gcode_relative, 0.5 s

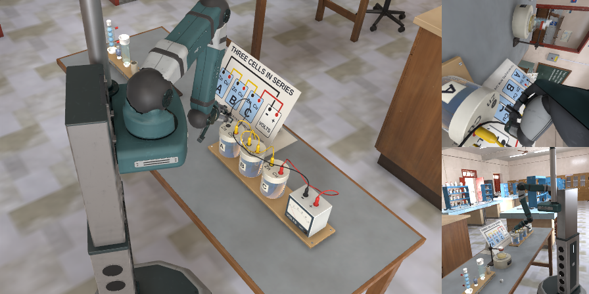R 380 343 167, 84 12 -53, -16 99 -3, 0, tips 19 35 106, 19 56 108, 7 45 63. Base. Camera -8 -966 1293, 19 70 -69, 97 -22 5

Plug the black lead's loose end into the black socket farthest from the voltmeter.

G91 G1 X-1.7 Y-0.3 Z3.4 A0.1 B-12.5 C4.1 S0.0
